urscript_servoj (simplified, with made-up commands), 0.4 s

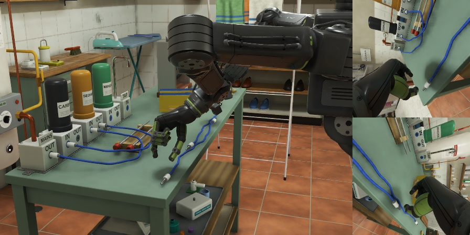R joints 98 51 -125 126 30 -85 73, 447 -297 67, 5 -56 -82, 100 9 1, 20, tips 15 23 124, 15 71 125, 7 44 74, -10 41 66, -22 39 59. L joints 99 30 -124 122 40 -91 84, 450 192 68, 7 56 -83, -99 12 0, 19, tips 15 -23 124, 15 -71 125, 6 -44 74, -10 -40 66, -21 -39 59. Torso joints 435. Base. Camera 104 1117 474, 30 -91 -29, -95 -31 -1
right: servoj([1.7056, 0.8946, -2.1841, 2.1951, 0.5217, -1.4907, 1.2675])
right: rq_move(203)
right: set_thumb([0.015, 0.023, 0.124])
right: set_index([0.015, 0.071, 0.125])
right: set_middle([0.007, 0.044, 0.074])
right: set_ring([-0.010, 0.041, 0.066])
right: set_little([-0.022, 0.039, 0.059])
left: servoj([1.7200, 0.5225, -2.1696, 2.1240, 0.7022, -1.5944, 1.4583])
left: rq_move(204)
left: set_thumb([0.015, -0.023, 0.124])
left: set_index([0.015, -0.071, 0.125])
left: set_middle([0.006, -0.044, 0.074])
left: set_ring([-0.010, -0.040, 0.066])
left: set_little([-0.021, -0.039, 0.059])
set_torso([0.435])
set_base([0.000, 0.000, 0.0000])

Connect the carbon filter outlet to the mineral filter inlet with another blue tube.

right: servoj([1.5940, 0.8817, -2.1438, 2.1593, 0.4987, -1.5754, 1.3416])
left: servoj([1.6550, 0.4857, -2.1875, 2.0831, 0.7127, -1.6532, 1.5716])
left: set_index([0.015, -0.070, 0.125])
left: set_ring([-0.010, -0.040, 0.065])
set_base([0.000, 0.000, -0.0001])
